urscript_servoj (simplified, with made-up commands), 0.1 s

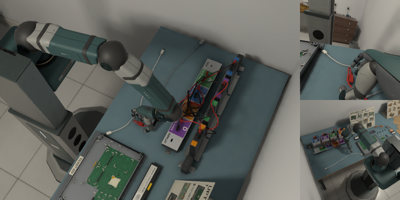R joints 86 76 74 74 -141, 58 -399 29, -39 19 -90, 43 90 0, 40, tips 16 9 116, 15 84 117, 7 43 74. Torso joints 768. Base. Camera -392 -795 1431, 37 26 -89, 45 -89 -7
servoj([1.4924, 1.3233, 1.2955, 1.2903, -2.4689])
rq_move(149)
set_thumb([0.016, 0.009, 0.116])
set_index([0.015, 0.084, 0.117])
set_middle([0.007, 0.043, 0.074])
set_torso([0.768])
set_base([0.000, 0.000, 0.0000])

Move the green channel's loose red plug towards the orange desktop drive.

servoj([1.4928, 1.2907, 1.3232, 1.2947, -2.4692])
rq_move(175)
set_thumb([0.017, 0.019, 0.107])
set_index([0.017, 0.072, 0.108])
set_middle([0.007, 0.044, 0.073])
set_base([0.000, 0.000, 0.0002])
